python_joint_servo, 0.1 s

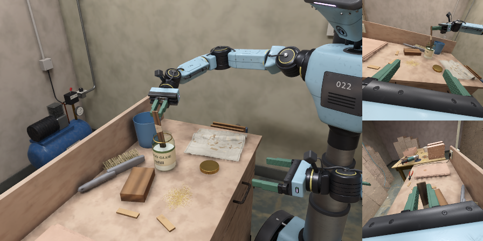R joints 39 85 -44 90 -29 30 -70, 535 -465 255, 82 50 -27, 52 -85 1, 21. L joints 64 36 -84 100 -39 13 -75, 478 -46 175, 24 -96 -15, -97 -25 -1, 110. Torso joints 312. Camera 1106 326 712, -58 -67 -45, -73 68 -6
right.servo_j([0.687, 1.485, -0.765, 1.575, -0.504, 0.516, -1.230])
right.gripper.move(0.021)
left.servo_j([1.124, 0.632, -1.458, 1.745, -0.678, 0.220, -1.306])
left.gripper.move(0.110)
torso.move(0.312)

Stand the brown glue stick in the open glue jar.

right.servo_j([0.600, 1.482, -0.757, 1.563, -0.375, 0.497, -1.388])
right.gripper.move(0.000)
